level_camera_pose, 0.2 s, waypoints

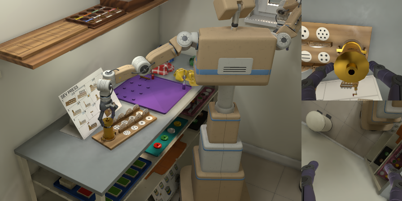R 869 957 2202, 0 100 0, -100 0 2, 126, tips 0 -74 146, 0 74 147. L -255 1148 1613, 0 100 0, -57 0 -82, 64, tips 0 40 146, 0 -40 147. Base. Camera 1285, 0 53 85, 100 0 0
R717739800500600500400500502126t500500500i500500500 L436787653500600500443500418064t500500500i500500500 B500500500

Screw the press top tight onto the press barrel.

L436787653500600500441500420045t500472493i500540488
